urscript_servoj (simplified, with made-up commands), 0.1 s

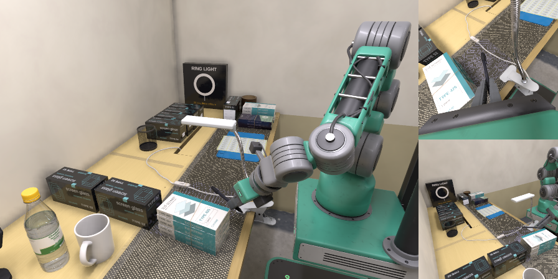R joints -69 -33 50 114 55 44 65, 348 143 79, 49 -35 -80, -61 -79 -3, 9. Torso joints 374. Camera 228 710 549, 29 -85 -43, -95 -31 -2
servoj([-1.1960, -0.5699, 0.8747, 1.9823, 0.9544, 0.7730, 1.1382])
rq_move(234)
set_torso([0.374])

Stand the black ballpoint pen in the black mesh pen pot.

servoj([-1.1977, -0.6059, 0.7593, 1.9689, 1.0631, 0.8522, 1.0145])
rq_move(255)
